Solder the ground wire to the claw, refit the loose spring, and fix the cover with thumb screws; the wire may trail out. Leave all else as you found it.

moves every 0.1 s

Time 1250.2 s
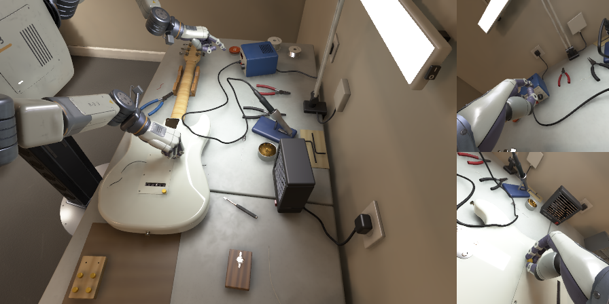C552 R457659372500600501598500481002t514537624i524555626m505554624r490543555l478542551e416565308 L482645485536593509410537479000t533422594i529390621m505460564r490463559l478463554e400573538

R501500503499565500500
R502500503499564500500e519530541
R502500502500564500500
R502500502500564500500e511526535
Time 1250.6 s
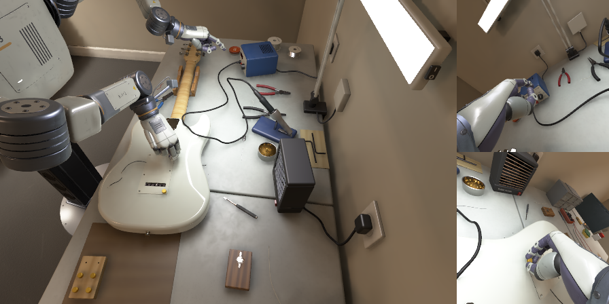C552 R457659372501600500553500415002t514537624i524555626m505554624r490543555l478542551e423579321 L482645485536593509410537479000t533422594i529390621m505460564r490463559l478463554e400573538

R502500502500562500500
R502500502500544500500
R501500501
R500500500500505500500t504511497i498493497
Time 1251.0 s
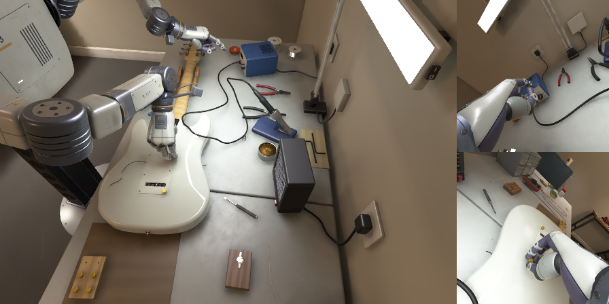C552 R457659372501600500496500400002t514538623i524555626m505555625r490543555l478542551e425586328 L482645485536593509410537479000t533422594i529390621m505460564r490463559l478463554e400573538

hold
hold
R500500500500499500500t502506498i499496499m500498499
R500500500500498500500t500501500i500499500m500499500
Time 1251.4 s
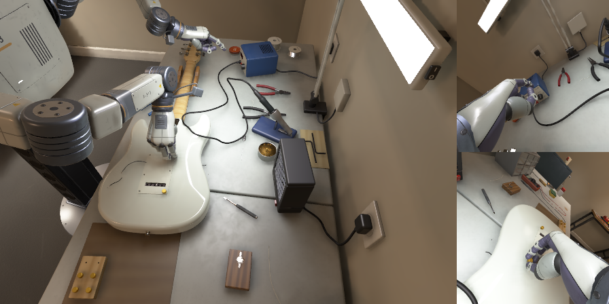C552 R457659372501600499496499400002t514538624i524555626m505555625r490543555l478542551e425586328 L482645485536593509410537479000t533422594i529390621m505460564r490463559l478463554e400573538

Rt500498500i500502500m500502500
R500500500500494500500t500496500i500504500m500504500
R500500500500476500500t501494500i500509500m500507500r500499502l500499501
R500500500500455500500t501494500i500508499m500506500r500499504l500498504e497479483
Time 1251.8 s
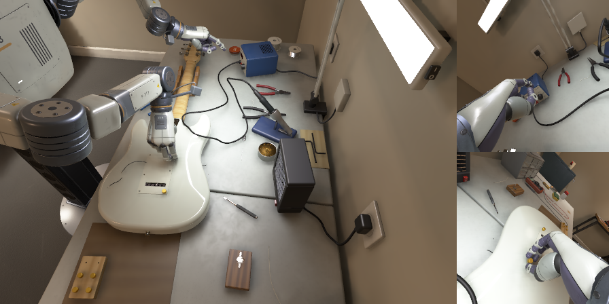C552 R457659372501600499507499400011t514534624i524560626m505560625r490543556l478542551e425585327 L482645485536593509410537479000t533422594i529390621m505460564r490463559l478463554e400573538

R499500500500442500500t501497500i500504499m501503500r500498507l501497504
R499499500500439500500r500499504l501499505e490473469
R499499500500438501500i500499500e485481461
R499500500500438500500r500500502l500500503e480490455
